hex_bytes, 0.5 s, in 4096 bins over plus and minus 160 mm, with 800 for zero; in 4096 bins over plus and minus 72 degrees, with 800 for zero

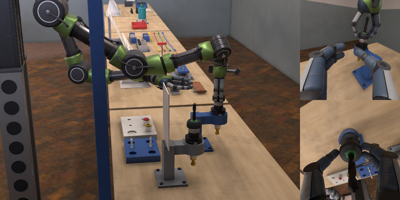R 283 614 1791, 0 100 -2, -19 -2 -98, 52, tips 0 -34 146, 12 34 147, -12 35 147. L 161 610 1920, 90 9 -42, -42 2 -91, 24, tips 0 21 145, 12 -20 146, -12 -20 147. Base. Camera 1640, 0 33 94, 100 1 0

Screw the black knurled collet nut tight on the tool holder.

80680480280980865CBFB8008497F48007BE7F48007C57F4800800800800800800CFF800800800800800800800800800800800800
